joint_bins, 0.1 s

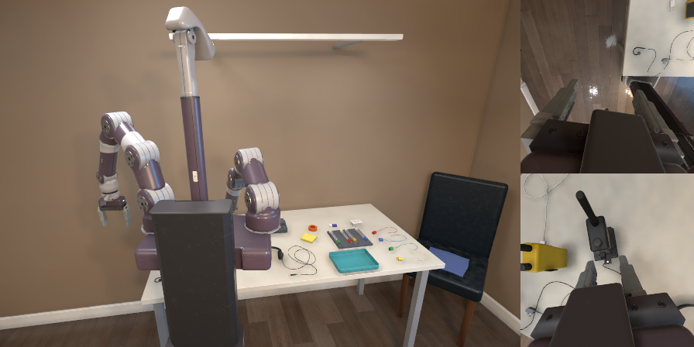R joints -25 49 70 29 74 9 -89, 520 59 905, 37 34 -86, 67 -74 0, 40. L joints 56 16 26 111 0 28 -56, 245 465 1116, 0 0 -100, 0 -100 0, 94. Torso joints 890. Base. Camera -851 -211 1711, 95 3 -32, 2 -100 -2

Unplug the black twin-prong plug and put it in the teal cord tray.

127 134 126 125 128 128 128 110 128 128 128 128 128 128 128 255 128 128 128 128
